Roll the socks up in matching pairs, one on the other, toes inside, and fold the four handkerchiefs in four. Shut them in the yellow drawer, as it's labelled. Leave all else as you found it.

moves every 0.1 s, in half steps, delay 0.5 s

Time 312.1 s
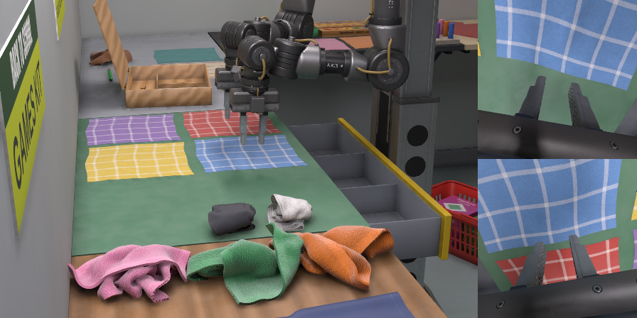C520 R499639720495600499402495481033e543591787 L509639666495600499598505518033e589596676

R495500515500506500500 L488500514500506500500 B500500518
R495498519500506500500 L485498518500506500500 B500500520
R494500523500506500500 L482498521500506500500 B500500521
R493500525500508500500 L477500520500508500500 B500500522
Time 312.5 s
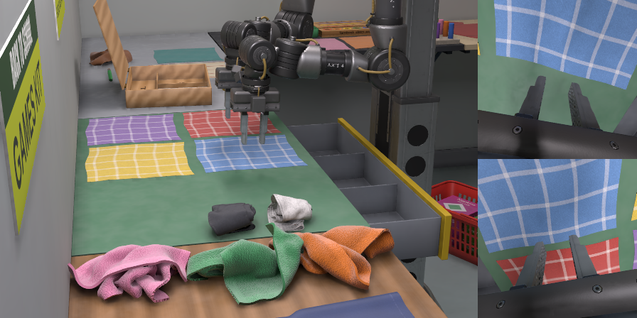C520 R500639720495600499402495481033e542592787 L510639666495600499598505519033e589596676

R492500525500508500500 L476500523500508500500 B500500522
R491500527500508500500 L475500525500508500500 B500500521
R492502529500510500500 L475500524500508500500 B500500520
R492500529500510500500 L475500524500510500500 B500500519
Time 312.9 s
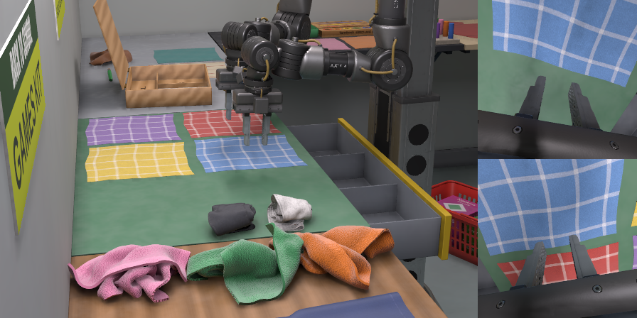C520 R500639718495600499402495479033e540592786 L512639664495600499598505521033e591596676

R492500527500508500500 L477500522500508500500 B500500517
R492500525502506501500 L479498521502508501500 B500500514
R493500521500506500500 L481500519502508501500 B500500511
R494500519500506500500 L484500518500506500500 B500500508
